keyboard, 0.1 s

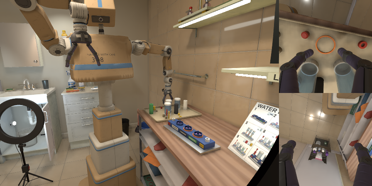R -272 14 748, 0 100 0, 86 0 52, 126, tips 0 -74 146, 0 74 147. L 268 432 1423, 0 100 0, 86 0 52, 53, tips 0 35 146, 0 -35 147. Base. Camera 1286, 0 22 98, 100 2 0

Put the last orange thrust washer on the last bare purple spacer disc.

L> f1
